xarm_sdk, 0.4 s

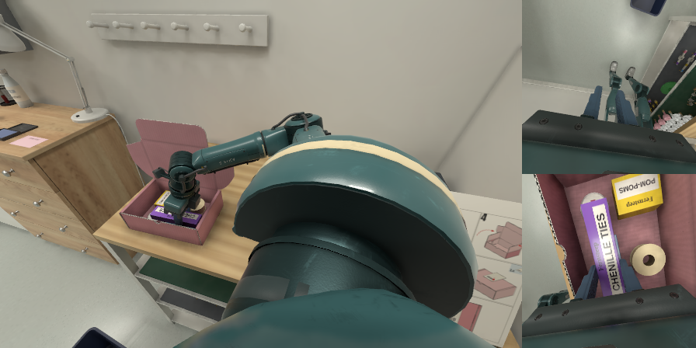R 453 -358 909, 25 4 -97, 17 -99 1, 38. L 437 273 1031, -24 -2 -97, 8 -100 1, 26. Base. Head -66 39. Camera 64 -78 1411, 32 -71 -63, -91 -41 0
right.set_servo_cartesian([452.8, -358.0, 908.7, 179.6, -14.9, 10.0])
right.set_gripper_position(297)
left.set_servo_cartesian([437.4, 273.2, 1030.6, 179.6, 13.8, 4.2])
left.set_gripper_position(197)
base.move(0.0, 0.0, 0.0)
head.move(-65.9, 39.0)

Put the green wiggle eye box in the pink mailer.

right.set_servo_cartesian([452.8, -357.9, 906.8, 179.5, -14.5, 10.0])
right.set_gripper_position(413)
left.set_servo_cartesian([437.6, 273.0, 1030.7, 179.6, 13.8, 4.2])
base.move(0.1, 0.1, 0.0)
